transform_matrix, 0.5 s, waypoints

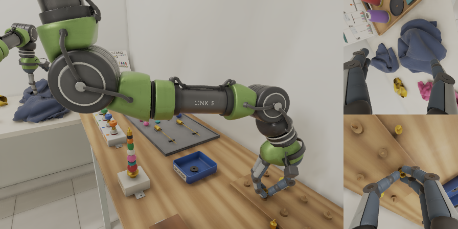R 310 -597 38, -3 9 -100, -30 95 9, 0, tips 0 -9 145, 12 11 146, -12 5 146. L 521 466 149, 49 27 -83, -80 -25 -55, 126, tips 0 75 145, 12 -74 147, -12 -74 147. Base. Camera -157 -542 419, 84 37 -40, 41 -91 1
right matrix: -0.954 -0.298 -0.030 0.310 -0.299 0.950 0.088 -0.597 0.002 0.093 -0.996 0.038; gripper: 0.000; thumb: 0.000 -0.009 0.145; index: 0.012 0.011 0.146; middle: -0.012 0.005 0.146
left matrix: 0.355 -0.796 0.490 0.521 -0.930 -0.248 0.272 0.466 -0.095 -0.553 -0.828 0.149; gripper: 0.126; thumb: 0.000 0.075 0.145; index: 0.012 -0.074 0.147; middle: -0.012 -0.074 0.147
base: 0.000 0.000 0.000

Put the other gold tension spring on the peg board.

right matrix: -0.954 -0.298 -0.029 0.309 -0.299 0.950 0.086 -0.598 0.002 0.091 -0.996 0.033; thumb: 0.000 -0.002 0.141; index: 0.012 0.001 0.142; middle: -0.012 0.003 0.145
left matrix: 0.355 -0.796 0.490 0.520 -0.930 -0.248 0.271 0.466 -0.093 -0.552 -0.828 0.149
